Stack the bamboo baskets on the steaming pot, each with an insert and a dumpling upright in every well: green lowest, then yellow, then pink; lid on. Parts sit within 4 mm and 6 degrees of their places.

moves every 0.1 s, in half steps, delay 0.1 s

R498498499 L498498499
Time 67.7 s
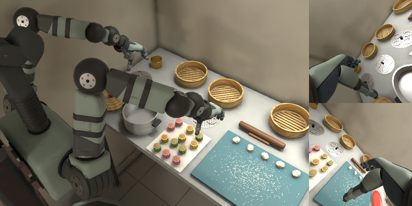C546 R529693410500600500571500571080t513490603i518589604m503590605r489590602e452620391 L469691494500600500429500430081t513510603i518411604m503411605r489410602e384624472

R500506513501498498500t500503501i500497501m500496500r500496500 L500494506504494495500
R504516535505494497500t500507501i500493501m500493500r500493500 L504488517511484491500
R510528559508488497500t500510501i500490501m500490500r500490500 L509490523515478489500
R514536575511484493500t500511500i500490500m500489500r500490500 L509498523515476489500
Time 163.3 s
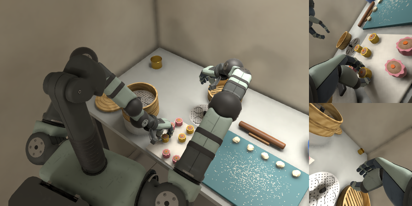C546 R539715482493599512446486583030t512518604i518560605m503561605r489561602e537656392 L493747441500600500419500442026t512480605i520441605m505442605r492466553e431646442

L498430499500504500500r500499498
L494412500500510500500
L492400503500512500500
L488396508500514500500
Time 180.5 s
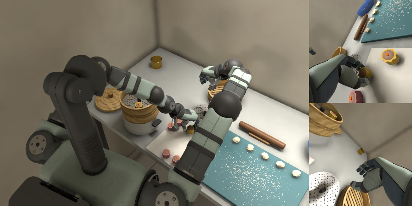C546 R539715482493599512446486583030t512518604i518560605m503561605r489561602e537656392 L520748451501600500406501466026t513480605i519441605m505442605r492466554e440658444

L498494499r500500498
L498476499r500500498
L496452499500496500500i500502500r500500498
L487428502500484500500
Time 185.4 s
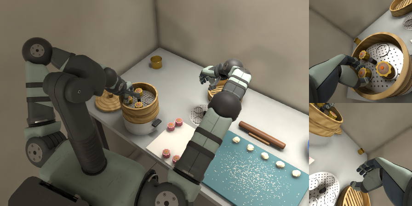C546 R539715483493599511446486583030t512518604i518560605m503561605r489561602e537656392 L457718470500600500483500401022t512478604i520443605m505444605r492465549e400631436

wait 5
Lt501497500i500501500m500502500
Lt500501500i500501500m500501500
Li500499500m500499500
hold
L500498497t500501500i500498500m500498500
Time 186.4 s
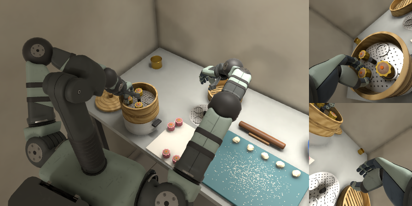C546 R539715483493599512446486583030t512518604i518560605m503561605r489561602e537656392 L457719470500600500483500401025t513480605i520443605m505443605r492465549e401632437

Li500498500m500498500
Lt500505500i500495500m500495500
L498494499t500508500i500491500m500491500r500501503
L498478499r500501504
L500460497r500501505e484492491
L505450494501504498500
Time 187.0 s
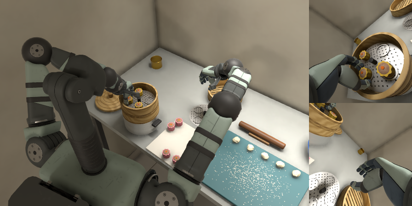C546 R539715483493599511446486583030t512518604i518560605m503561605r489561602e537656392 L457717470500600500483500401040t512487605i520434605m505434605r492466552e400631436

L515450489501508498500i500500501
L541458474500516500500
L569468459500526500500r500500501
L587480448500532500500
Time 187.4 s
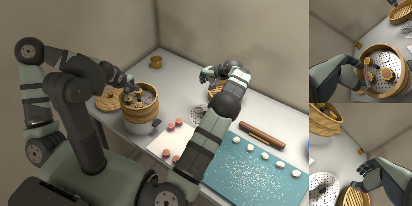C546 R539715483493599512446486583030t512518604i518560605m503561605r489561602e537656392 L462707467500600501476501403044t512489605i520433605m505433605r492466555e398628432

L591492443500534500500
L592506442500534500500
L591516443498534499500
L589526445498534499500e566520509
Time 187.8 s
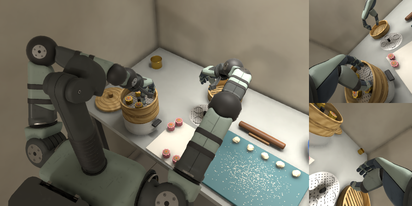C546 R539715482493599512446486583030t512518604i518560605m503561605r489561602e537656392 L481705455500600501453500412044t512489605i520433606m505433605r492466556e410626429

L587536448500534500500
L583546450500534500500
L577554450498534499500
L572564453500534497500
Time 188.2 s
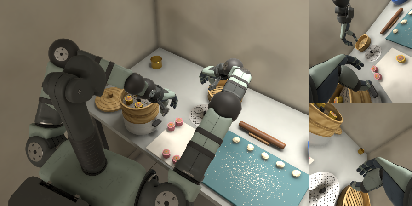C546 R539715483493599512446486583030t512518604i518560605m503561605r489561602e537656392 L501713444499600500432500426044t512489605i520433606m505433605r492466556e425630430

L566572457500534497500
L559580461500534500500
L553582466500532500500
L541570474500526497500
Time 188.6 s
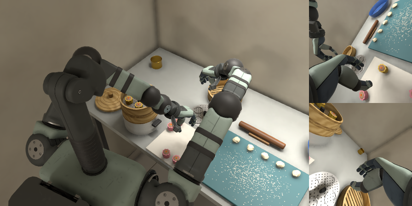C546 R539715482493599512446486583030t512518604i518560605m503561605r489561602e537656392 L516729435500600500416500446044t512489605i520433606m505433605r492466556e439640432

L526552482500520497500
L511526491
L501506496
hold
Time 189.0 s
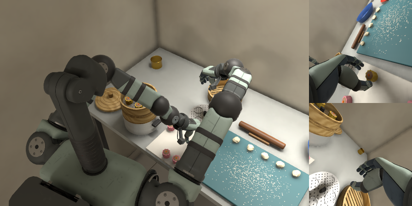C546 R539715482493599512446486583030t512518604i518560605m503561605r489561602e537656392 L523740431500600500409500459044t512489605i520433606m505433605r492466556e446649433

L496498499500500500500
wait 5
L496498499
hold
L497498500
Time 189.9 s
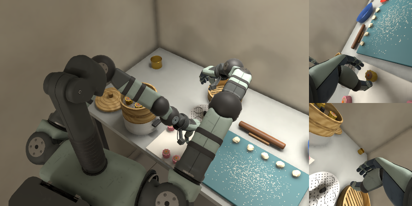C546 R539715482493599512446486583030t512518604i518560605m503561605r489561602e537656392 L522740431500600500409500459044t512489605i520433606m505433605r492466556e446649433

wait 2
L497516497t500498500i500502500m500501500
L497530497t500495500i500505500m500505500e510528513
L498534499t500495500i500505500e510530513
L499530502t500495500i500506500m500505500
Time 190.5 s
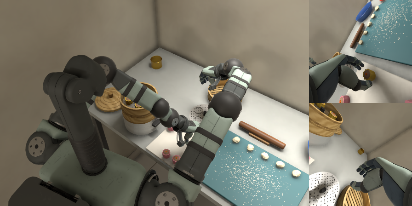C546 R539715482493599512446486583030t512518604i518560605m503561605r489561602e537656392 L522744431500600500409500459040t512487605i520435606m505434605r492466556e447651434

L498518499t500496500i500506500m500505500
Lt500496500i500506500m500505500
Lt500496500i500507500m500505500
L496498499t500500499i500502499m500505500
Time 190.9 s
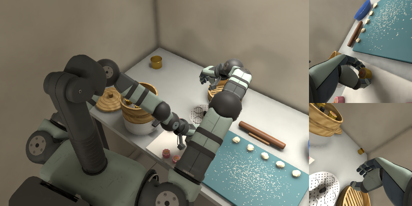C546 R539715482493599512446486583030t512518604i518560605m503561605r489561602e537656392 L523748431500600500409500459029t512482605i520442606m505441605r492466556e448654435

Lt500499499i499503499m499500500
Lt501493499i499504499m500501500r500500499
Lt501490499i499505499m500501499r500500497
Lm500502499
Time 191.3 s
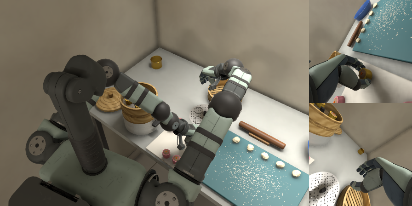C546 R539715482493599512446486583030t512518604i518560605m503561605r489561602e537656392 L522748431500600500409500459027t512483604i520444605m505443605r492466555e448654435

Lt500493499
L498496499r500500498
L498478499r500500498
L496456502500498500500
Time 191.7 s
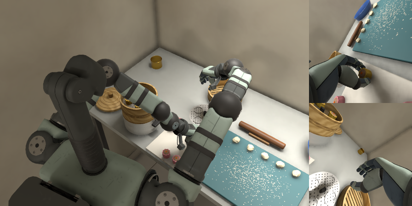C546 R539715482493599512446486583030t512518604i518560605m503561605r489561602e537656392 L522748431500600500409500459025t512481604i520444605m505443605r492466552e448654435

L484444513500488500500t501494499r500499498
L469440524500474500500
L460436531500466500500
L456434536500464500500
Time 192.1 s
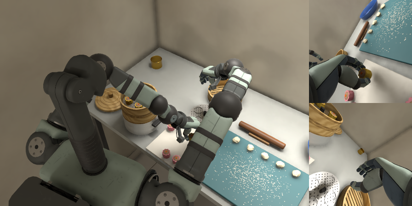C546 R539715482493599512446486583030t512518604i518560605m503561605r489561602e537656392 L519737434500600500413500451024t512480604i520444605m505443605r492466550e444646433

L455436540500464500500
L454438542500462500500r499499499
L452440541500462500500
L452440541500464500500m500503499
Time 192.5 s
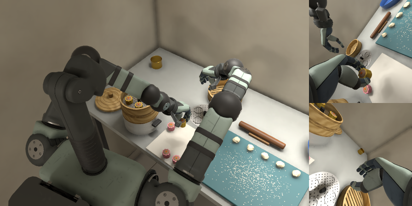C546 R539715482493599512446486583030t512518604i518560605m503561605r489561602e537656392 L510724443500600500430500429024t512480604i520444605m505443605r492465549e436637431

L451442542502464501500
L449444544502462501500
L448448545500462500500e471484497
L447450547500464500500e472488499
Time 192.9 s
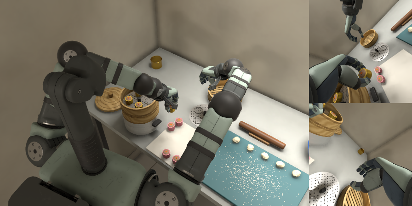C546 R539715482493599512446486583030t512518604i518560605m503561605r489561602e537656392 L500711452500600500452500412023t512480604i520445605m505444605r491464549e428630428

L443456548500464500500
L441464550502462501500
L440480551502464501500
L443500548500466500500
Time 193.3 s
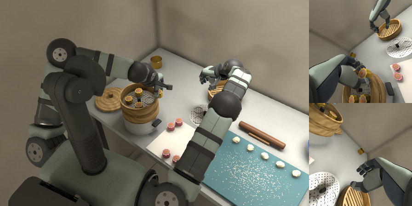C546 R539715482493599512446486583030t512518604i518560605m503561605r489561602e537656392 L488702463501600500479500402023t513480604i520445605m505444604r491464549e422627427

L455520538500470500500
L472534523502476501500
L488524508502486501500
L497508500
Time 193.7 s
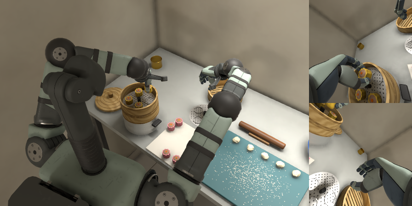C546 R539715483493599512446486583030t512518604i518560605m503561605r489561602e537656392 L478705471500600500501500400023t513480604i520445605m505444604r491464549e422629430

hold
hold
hold
hold
